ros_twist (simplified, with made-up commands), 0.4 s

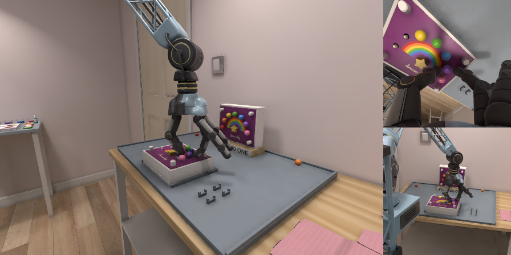R 726 -54 88, 1 -1 -100, 77 -64 2, 28, tips 0 -27 176, 30 122 160, 0 24 178, -30 119 162. Camera 521 -548 280, 39 90 -22, 92 -40 -1

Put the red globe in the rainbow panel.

twist: {linear: {x: -0.007, y: 0.036, z: 0.052}, angular: {x: 0.00, y: 0.00, z: -0.01}}
gripper: {position: 0.028}
thumb: {thumb_x: 0.000, thumb_y: 0.000, thumb_z: 0.000}
index: {index_x: 0.000, index_y: 0.002, index_z: -0.003}
middle: {middle_x: 0.000, middle_y: 0.000, middle_z: 0.000}
ring: {ring_x: 0.000, ring_y: 0.002, ring_z: -0.001}
